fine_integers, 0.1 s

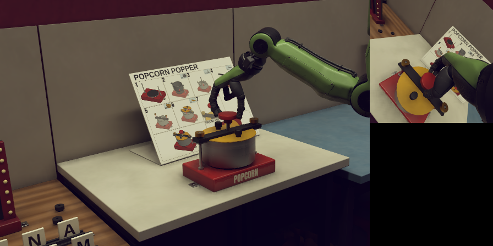R 506 -205 181, 2 -1 -100, 99 -17 2, 51, tips 14 12 124, 23 78 126, 6 78 126, -10 44 56. Base. Camera 21 966 528, 45 -85 -28, -89 -45 -5
50631,-20490,18122,23899,20151,127,5110,1405,1170,12440,2347,7786,12555,629,7775,12555,-1015,4370,5593,0,0,0

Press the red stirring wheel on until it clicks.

50619,-20471,18119,23899,20161,131,7052,1500,300,12440,2347,9091,12555,629,8980,12554,-1015,4120,6093,-2,0,-1
